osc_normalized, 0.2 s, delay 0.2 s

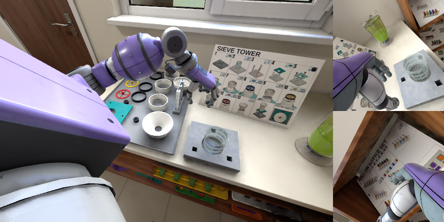R 264 -315 94, 98 21 0, 21 -98 0, 96, tips 15 -12 123, 21 106 124, 4 106 125, -13 107 122. L 471 256 173, 0 0 -100, -65 76 0, 48, tips 15 -16 125, 24 -81 126, 6 -78 125, -10 -40 66. Base. Head 50 46. Camera 149 61 499, 45 53 -72, 76 -65 0

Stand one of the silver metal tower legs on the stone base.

[0.000, 0.000, 0.000, 0.000, 0.000, 0.000, -1.00, 0.000, 0.000, 0.000, 0.000, 0.000, 0.000, 0.000, 0.000, 0.000, 0.000, 0.000, 0.000, 0.045, 0.265, 0.053, -0.009, -0.005, -0.012, 0.26, 0.000, -0.026, 0.000, 0.000, -0.011, -0.001, 0.000, 0.003, 0.000, 0.000, 0.000, 0.000, 0.000, 0.000, 0.000, 0.000, 0.000]
